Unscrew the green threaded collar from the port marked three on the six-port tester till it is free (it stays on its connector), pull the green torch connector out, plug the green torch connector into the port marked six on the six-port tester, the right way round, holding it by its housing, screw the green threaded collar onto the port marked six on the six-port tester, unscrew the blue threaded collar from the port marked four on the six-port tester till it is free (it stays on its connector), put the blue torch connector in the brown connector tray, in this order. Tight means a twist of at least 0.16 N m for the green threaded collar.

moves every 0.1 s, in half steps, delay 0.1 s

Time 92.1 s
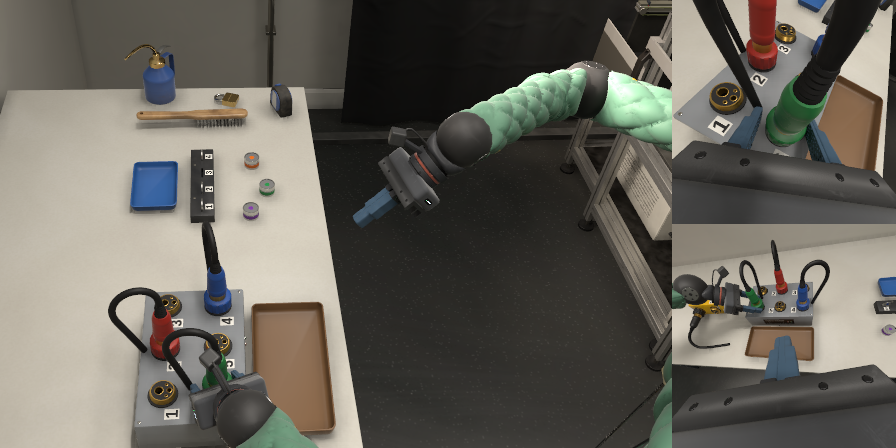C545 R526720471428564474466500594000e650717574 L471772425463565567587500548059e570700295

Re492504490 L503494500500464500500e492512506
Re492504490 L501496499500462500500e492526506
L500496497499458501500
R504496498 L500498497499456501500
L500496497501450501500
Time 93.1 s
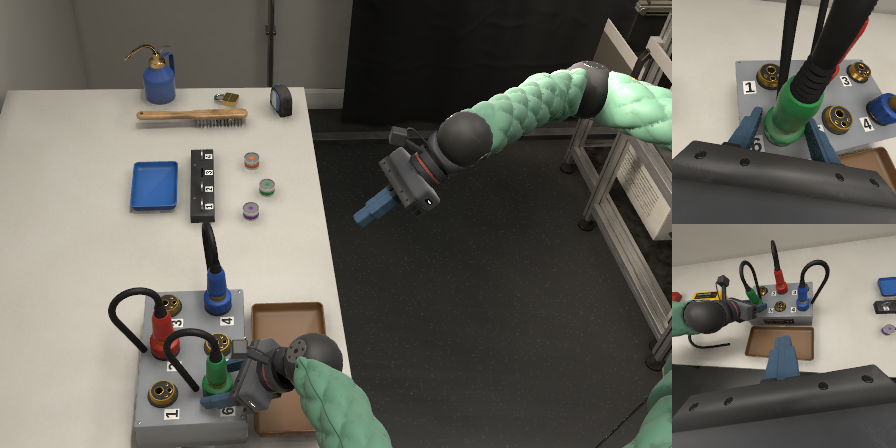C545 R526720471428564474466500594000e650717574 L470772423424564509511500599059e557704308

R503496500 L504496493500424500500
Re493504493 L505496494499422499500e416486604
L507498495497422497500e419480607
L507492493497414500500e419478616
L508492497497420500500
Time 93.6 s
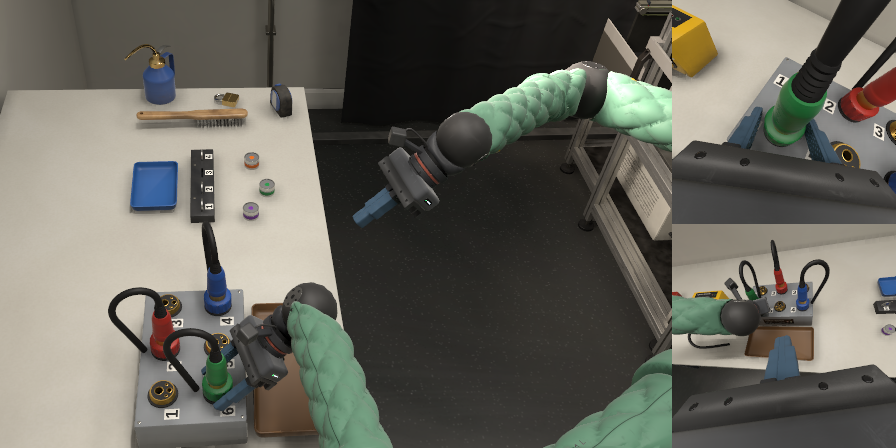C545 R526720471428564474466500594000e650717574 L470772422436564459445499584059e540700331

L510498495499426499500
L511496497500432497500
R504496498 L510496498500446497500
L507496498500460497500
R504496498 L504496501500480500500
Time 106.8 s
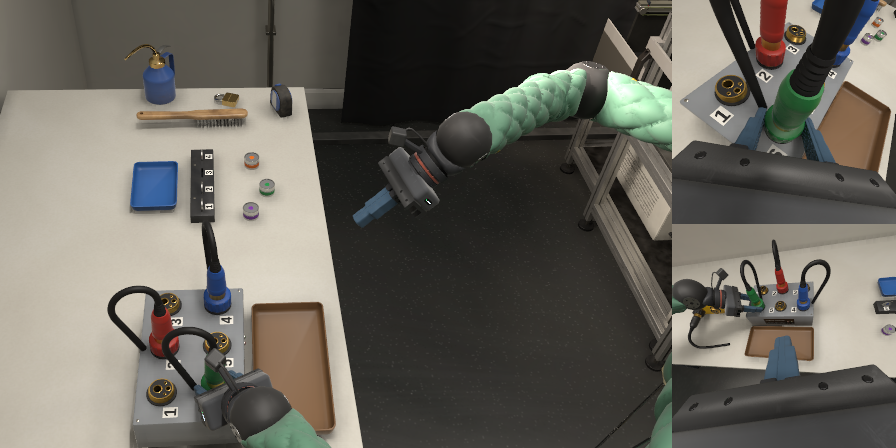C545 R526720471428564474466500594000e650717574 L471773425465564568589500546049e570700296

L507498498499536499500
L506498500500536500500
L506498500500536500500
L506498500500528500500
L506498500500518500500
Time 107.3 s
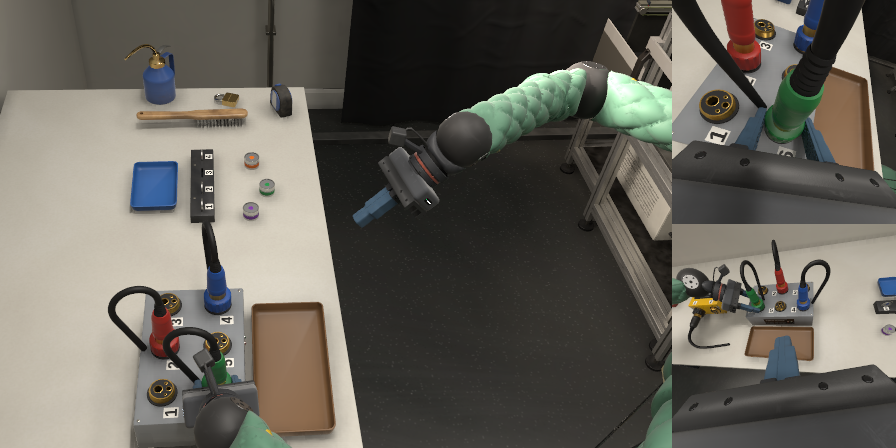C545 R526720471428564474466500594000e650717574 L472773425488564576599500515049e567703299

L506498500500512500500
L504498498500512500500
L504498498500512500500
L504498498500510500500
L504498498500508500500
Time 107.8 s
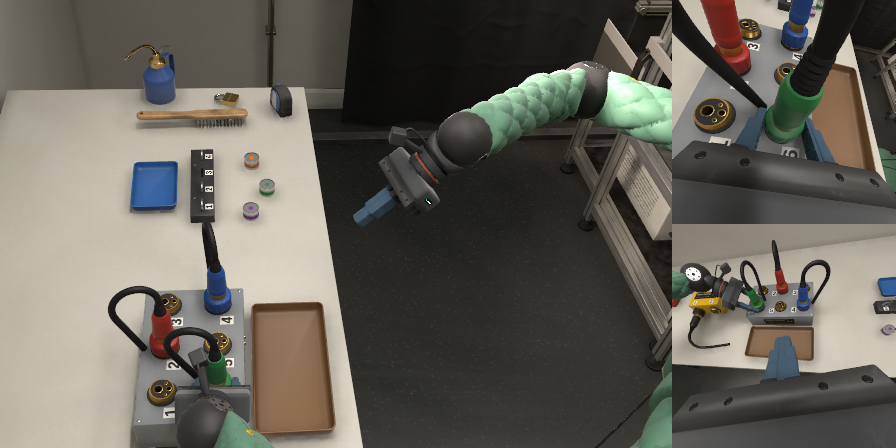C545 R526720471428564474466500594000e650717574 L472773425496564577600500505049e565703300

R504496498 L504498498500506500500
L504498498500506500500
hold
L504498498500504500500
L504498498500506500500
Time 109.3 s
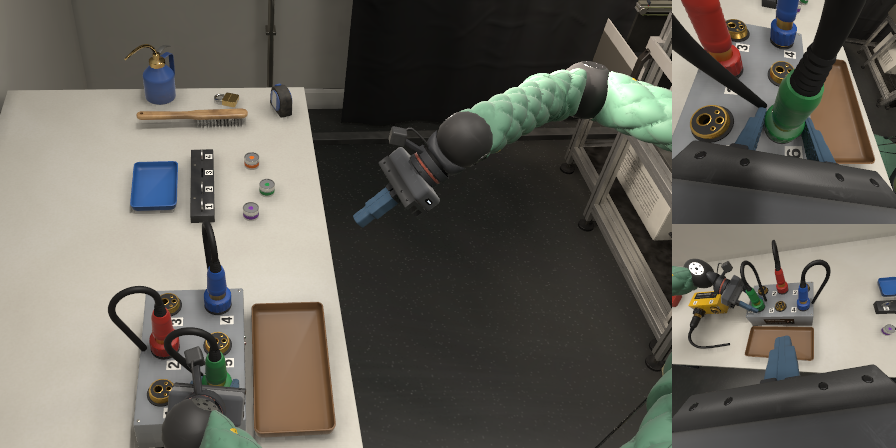C545 R526720471428564474466500594000e650717574 L472773425505564577600500493049e562703302

L506498500500514500500
L503496500500498500500
hold
hold
hold
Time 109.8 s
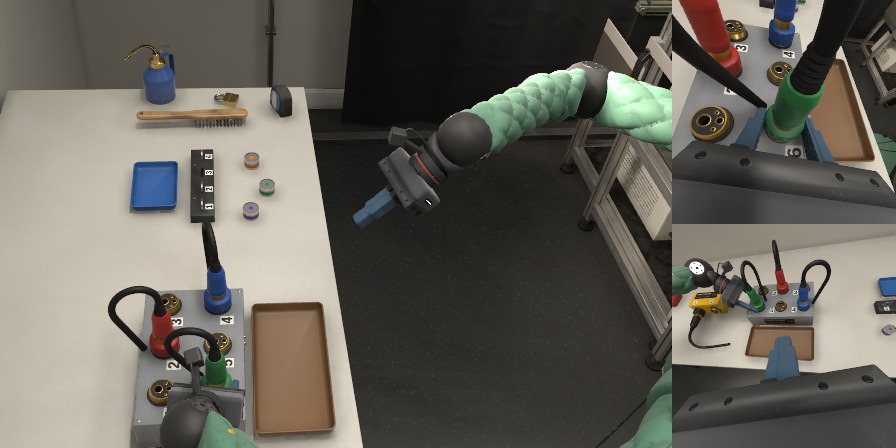C545 R526720471428564474466500594000e650717574 L472773425505564577600500493049e562703303

hold
L504496501500500500515
hold
hold
hold
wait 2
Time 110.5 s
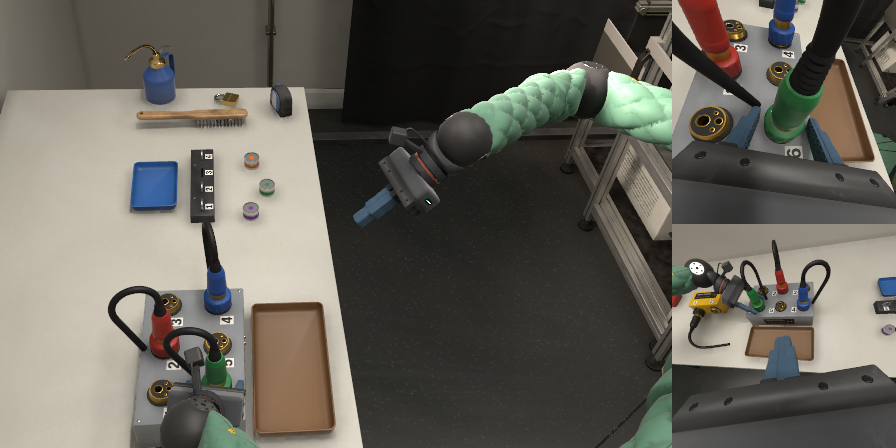C545 R526720471428564474466500594000e650717574 L472773425506564577600500493064e562703303

hold
hold
L504494501
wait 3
L501486469500500500495
L504476436500498500500
L521470414500492500500
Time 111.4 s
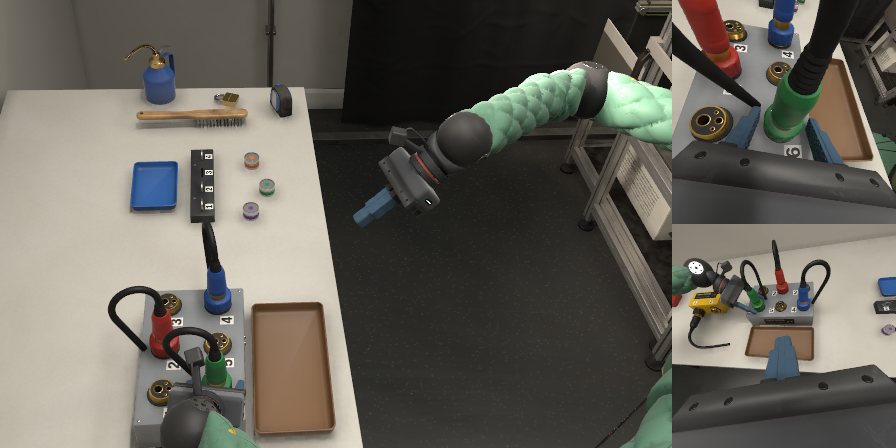C545 R526720471428564474466500594000e650717574 L472771421505564577600500493064e566703299

L547470419500484500500e567500447
L578474452500476500500e579496442
L600482500500470500500e573486450
L603486545499468501500e547476472
L586492572500470500500
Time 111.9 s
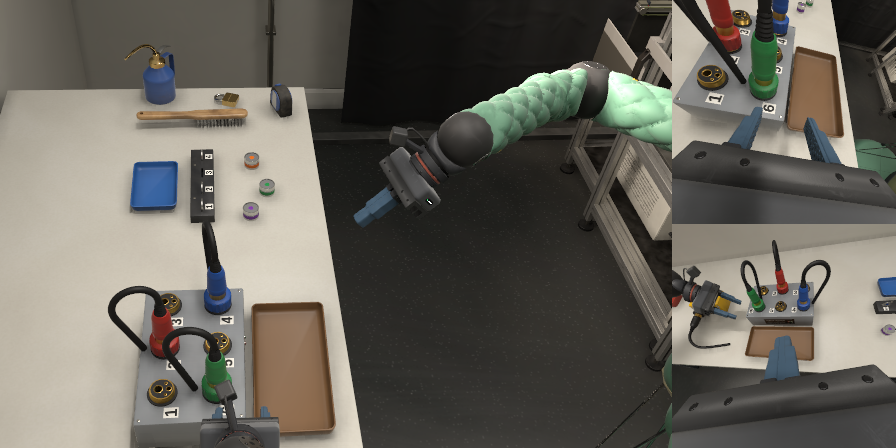C545 R527719471427564474466500594000e650717575 L489766409490564576599500513059e587699284

L556492587500474500500
L532496583500478500500
L517494586501478499500
R504496501 L501492588501478499500e429504549
L487492591500478500500
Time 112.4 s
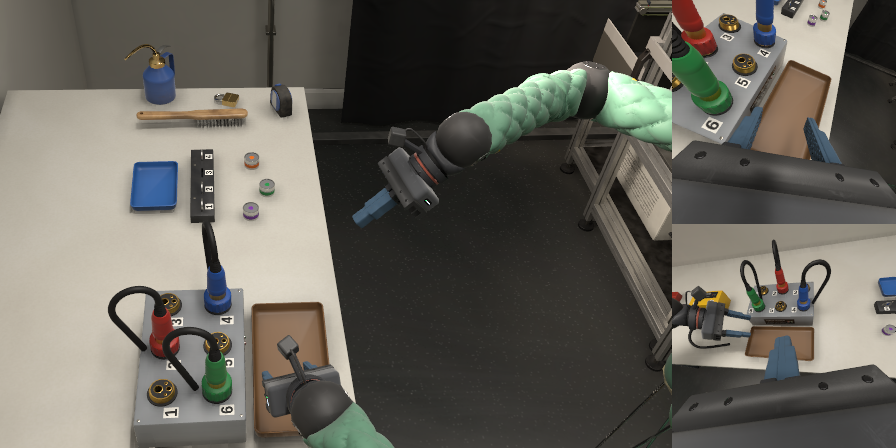C545 R526720471428564474466500594000e650717574 L500765431473564571593500536059e577691290

R506496500 L465492595500476500500
L439492593501474501500
L423494581501474501500
L418494558499474501500
L429494533499480501500
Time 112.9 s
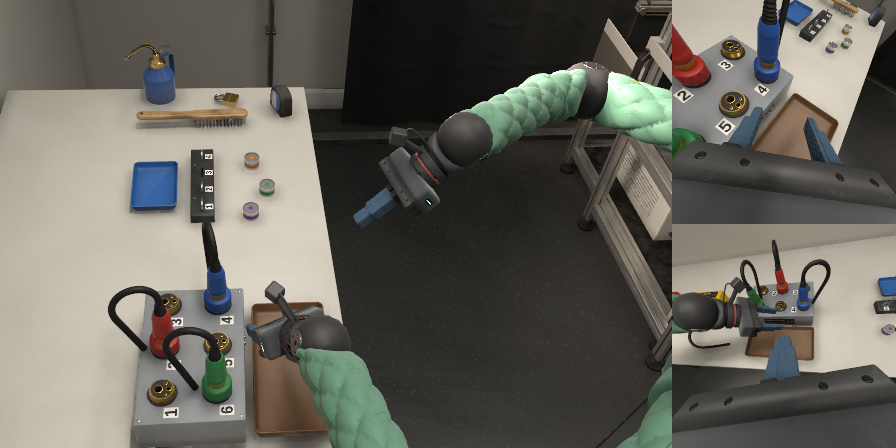C545 R526720471428564474466500594000e650717574 L486764455458564564583500555059e557700308

L445494512500486500500
L469494501500490500500
L490494499
R503496500
L501498499
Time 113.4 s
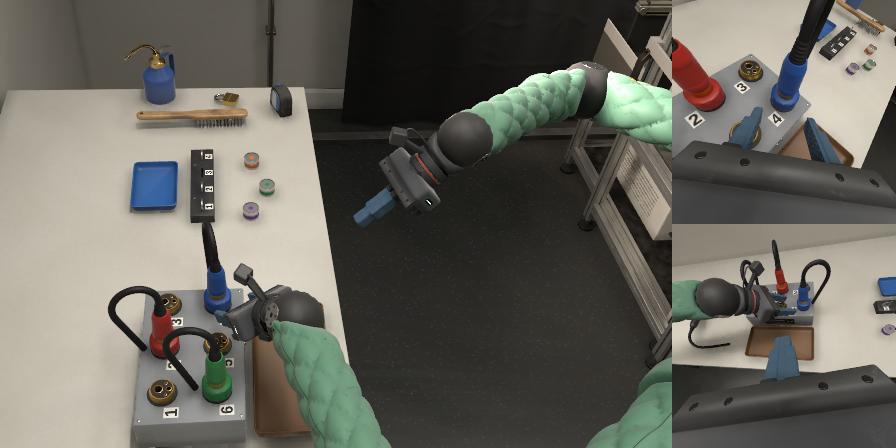C545 R527720471428564474466500594000e650717574 L476764459452565559578500563059e553702313

hold
hold
L503496500
L501496499
R504498498
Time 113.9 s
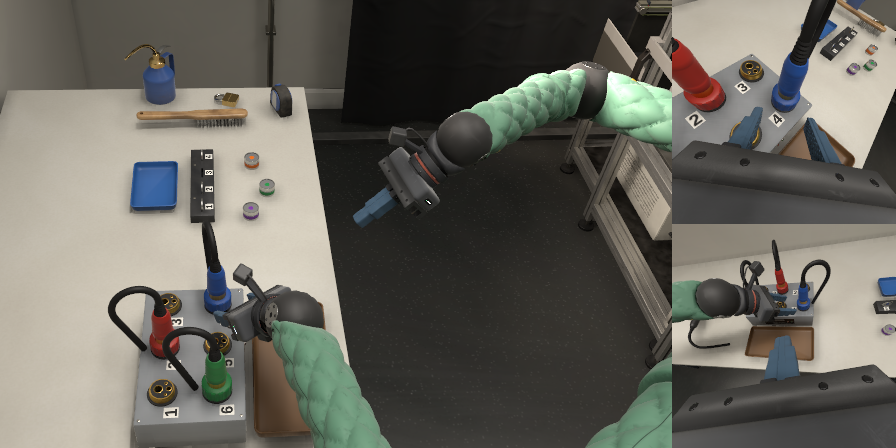C545 R526720471428564474466500594000e650717574 L476764459452565559578500563059e553702313

hold
hold
hold
L498514509
L489528517
L480532528
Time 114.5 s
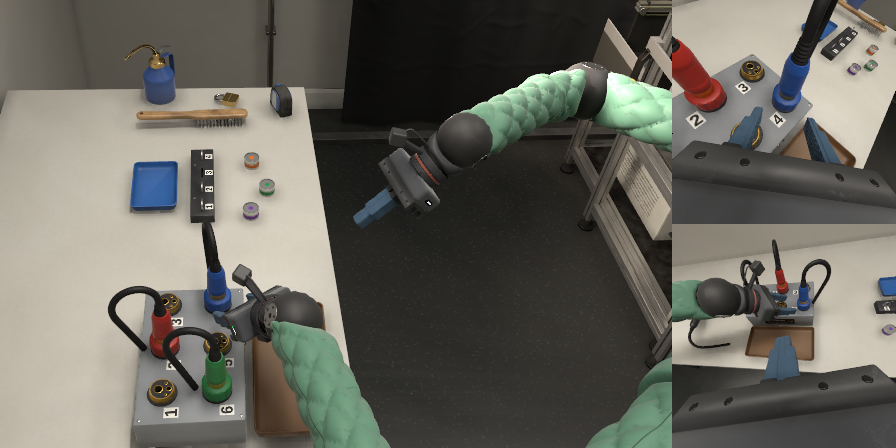C545 R526720471428564474466500594000e650717574 L475766460452565559578500563059e551703315

L475524534
L473518538
L473510535e464512546
L480502528
L485496522501500501500
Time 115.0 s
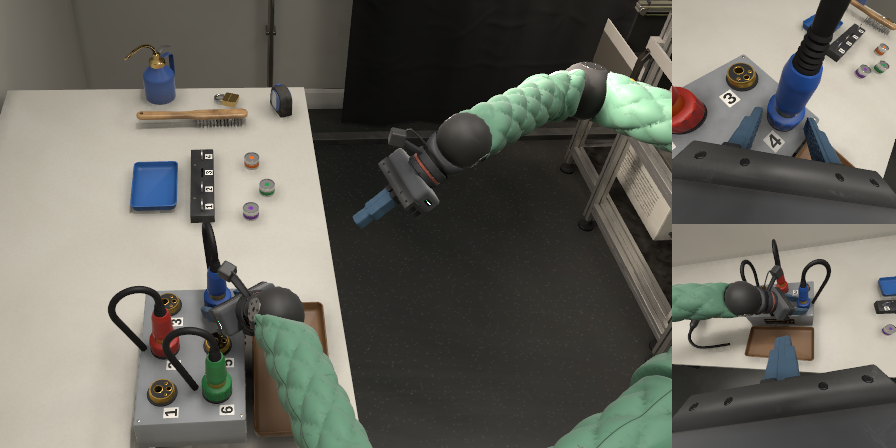C545 R526720471428564474466500594000e650717574 L467773469452565559578500563059e544706324

R504496498
L500496503
L503496500
hold
hold
hold
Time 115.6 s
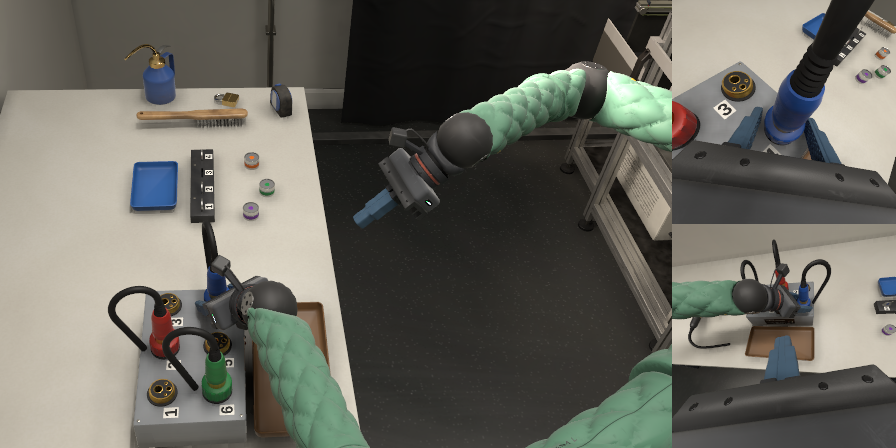C545 R526720471428564474466500594000e650717574 L466773471452564560578500563059e543706326

L503496500500500500460
L501496501500498500460
L500496500500482500460
R504496501 L501496499499464501490
L500496497500444500490
L500496497500430500490
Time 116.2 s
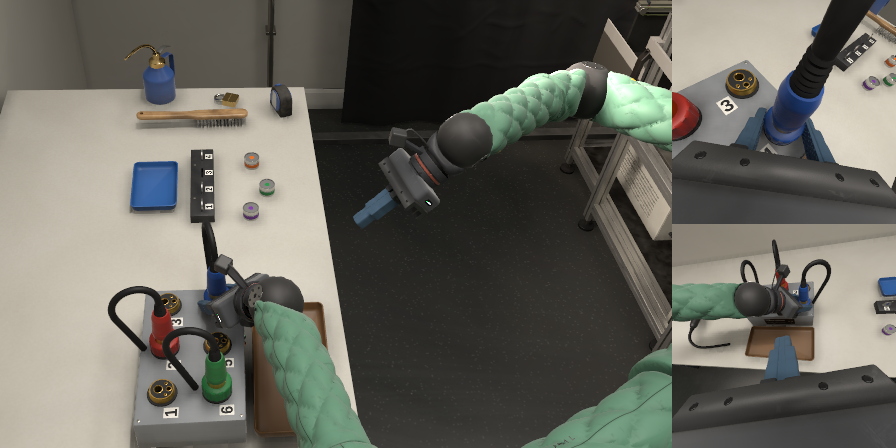C545 R526720471428564474466500594000e650717574 L465773471442564550566500576049e541708329

L500496497500424500500
L500496497500424500500
L501496499500424500500e452526597
L501496499500424500500
L501496499500424500500
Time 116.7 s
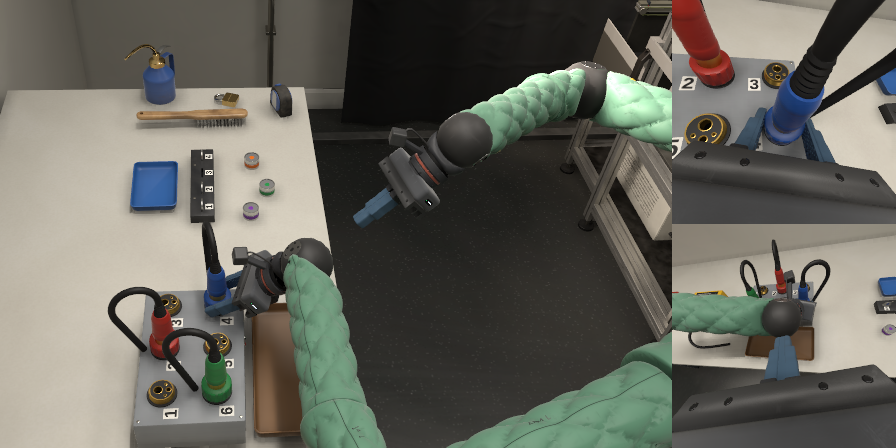C545 R526720471428564474466500594000e650717574 L465773469423564500501500600049e532714349

L501496499500426500500
L501496499500426500500
L504496498500426500500e471522609
R503498497 L504496498500428500500e475504602
L504496501500432500500e478484596
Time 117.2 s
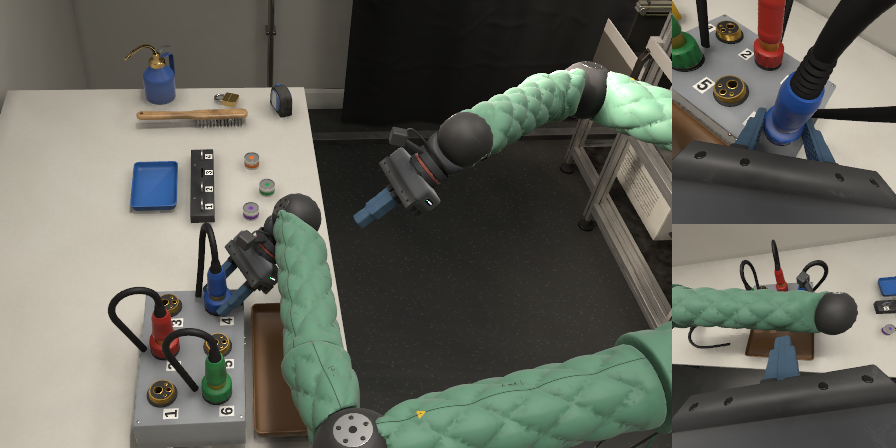C545 R526720471428564474466500594000e650717574 L466773467441564451437500577049e525718374

L504496501500446500500e480464584
R503496500 L503496503500460500500e485452567
L503496503500480500500e489464547
hold
hold
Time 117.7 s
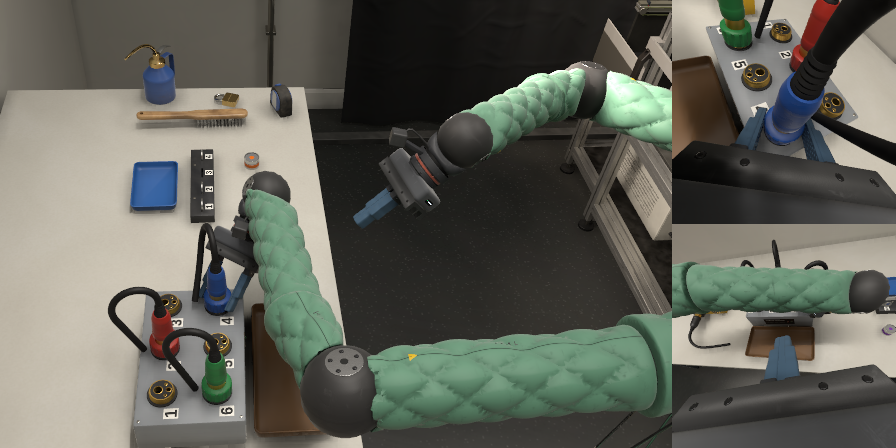C545 R526720471428564474466500594000e649717574 L466773467463564433413500549049e522709384

hold
L502496504501500501510
L503496503501502501500e497490519
L502496504500518500500e498476509
R504496501 L501492501500536500500
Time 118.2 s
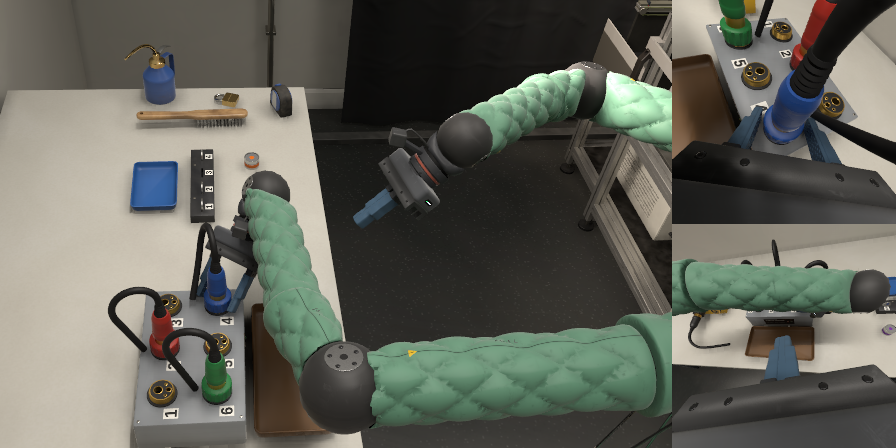C545 R526720471428564474466500594000e650717574 L466773467461564434414500551059e522706384

L501494499500552500500
L500496500500564500500
L500496503500570500500
L499496504500572500500
L499496507500574500500e522492423
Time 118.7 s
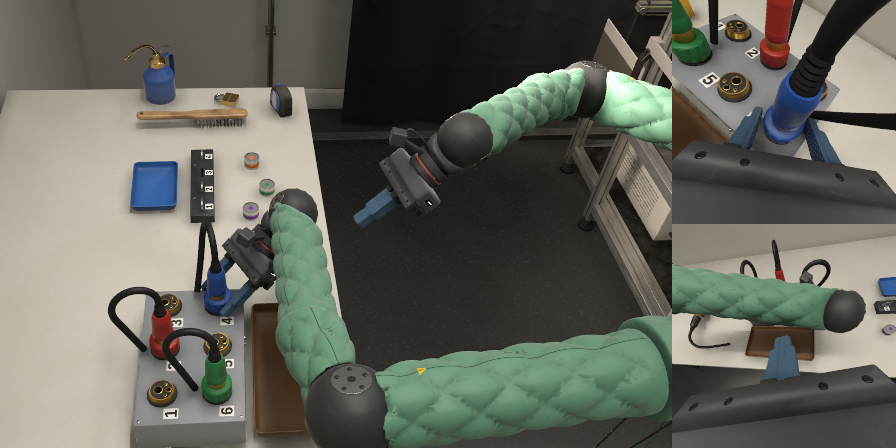C545 R526720471428564474466500594000e650717574 L466773468433564463452501588059e526703365

R503496500 L500496506501574501500
L503496506501572501500
L502496504500572500500
R503498500 L503496506500572500500
L503494506501574499500
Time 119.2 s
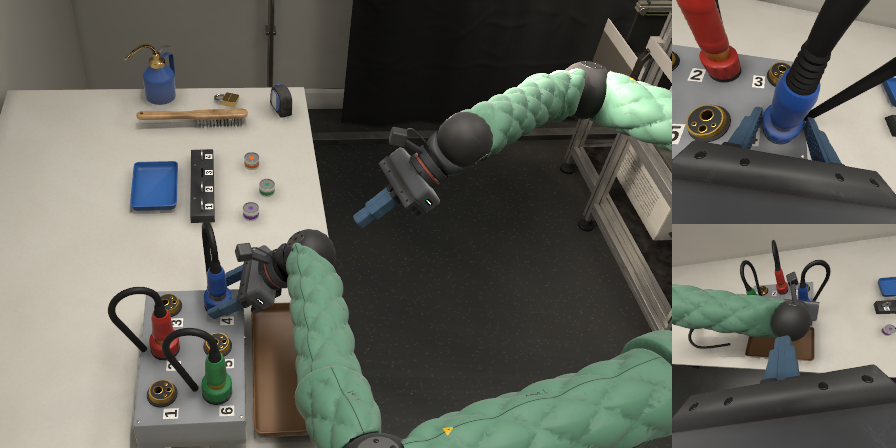C545 R526720471428564474466500594000e650717574 L465773470424564513518501598059e535702341

L503494506501570499500
L502494504503566500500
L503496503503552500500
L503496500503538500500
L501496501500522500500
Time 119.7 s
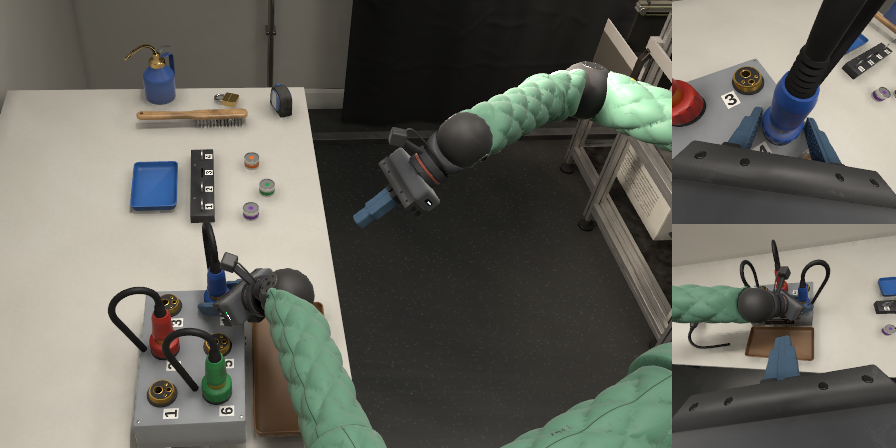C545 R526720471428564474466500594000e650717574 L466773471443564552568500574059e542703328

hold
hold
hold
hold
R504496498
L503494503
